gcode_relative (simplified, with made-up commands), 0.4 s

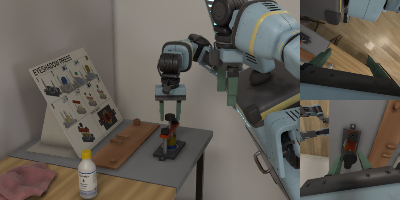R 384 -228 135, 0 0 -100, 100 -2 0, 48. L 284 231 370, 0 0 -100, 0 100 0, 110. Base. Camera 518 1249 693, -4 -95 -31, -100 4 -1

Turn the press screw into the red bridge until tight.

T1 G91 G1 X0.1 Y0.0 Z-0.4 A0.1 B0.2 C40.0 S47.9
